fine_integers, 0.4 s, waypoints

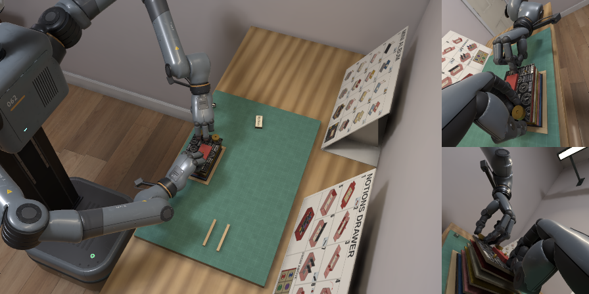R 571 111 90, 27 76 -59, 20 55 81, 0, tips 23 44 80, 23 37 118, 6 44 75, -13 41 66. L 531 218 94, 0 1 -100, -55 83 1, 28, tips 17 -25 123, 26 -69 125, 6 -69 124, -13 -40 66. Base. Camera 920 -566 1205, -22 55 -81, 93 38 0
57052,11080,9028,4642,26320,13358,0,2334,4410,8038,2267,3682,11815,560,4410,7523,-1314,4052,6639,53086,21782,9354,-9059,30012,158,2786,1682,-2481,12308,2553,-6910,12476,560,-6924,12427,-1313,-4046,6641,0,0,0

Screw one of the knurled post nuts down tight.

57101,11725,8848,4667,26301,13382,49,2340,4459,8003,2366,4677,12313,560,4387,7546,-1294,4054,6629,52928,21749,9201,-14923,27594,87,2804,1688,-2458,12310,2527,-6890,12480,560,-6885,12424,-1323,-4045,6652,-8,4,2
